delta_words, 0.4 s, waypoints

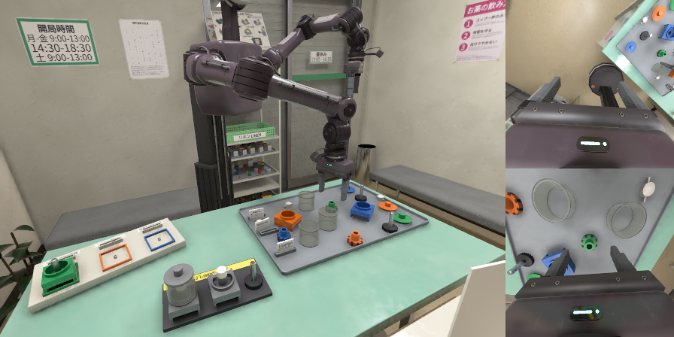R 254 379 748, 0 100 0, -59 0 81, 78. L 434 76 1106, 0 100 0, -53 0 -85, 110. Base. Camera 452, -2 35 94, 100 5 0

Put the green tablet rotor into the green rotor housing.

R down 36 near 1 tipaway 0 close 43 L right 0 tipaway 0 B500500500
